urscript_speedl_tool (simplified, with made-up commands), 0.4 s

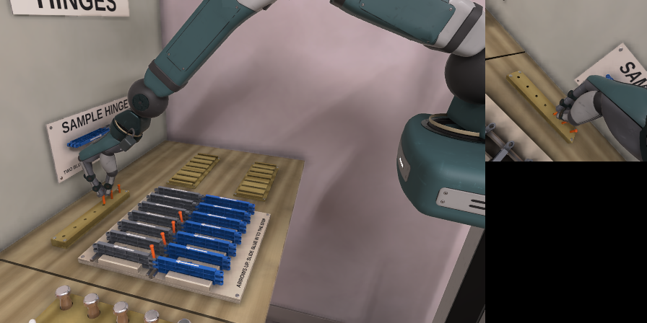R -290 358 618, 0 100 0, -99 0 14, 0, tips 15 39 124, 24 48 125, 6 51 126. Base. Camera 414, 2 41 91, 100 -4 0

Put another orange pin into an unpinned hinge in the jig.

speedl(in_tool([0.002, -0.052, -0.096, 0.00, 0.00, 0.00]), a=5)
rq_move(255)
set_thumb([0.000, 0.000, 0.000])
set_index([0.000, 0.000, 0.000])
set_middle([0.000, 0.000, 0.000])
set_base([0.000, 0.000, 0.000])
